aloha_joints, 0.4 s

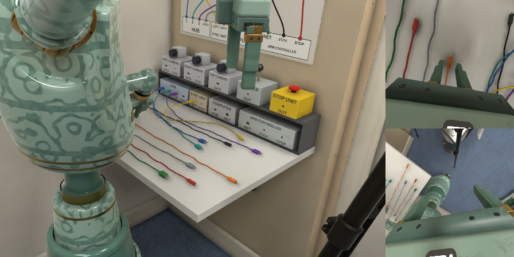R joints 141 64 -118 122 153 -115 92, 349 -298 451, 0 0 -100, 0 -100 0, 110. L joints -24 0 29 117 26 -122 141, 115 471 37, -30 40 -87, 79 61 0, 29. Torso joints 438. Base. Camera 205 -860 611, 11 90 -43, 99 -10 4
[-0.418, 0.003, 0.514, 2.048, 0.449, -2.134, 2.459, 0.26, 2.461, 1.121, -2.054, 2.126, 2.670, -2.010, 1.600, 1.00, 0.438, 0.000, 0.000, 0.000]

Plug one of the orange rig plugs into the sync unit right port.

[-0.423, 0.003, 0.509, 2.036, 0.438, -2.111, 2.463, 0.26, 2.461, 1.122, -2.054, 2.126, 2.670, -2.010, 1.600, 1.00, 0.438, 0.000, 0.000, 0.000]
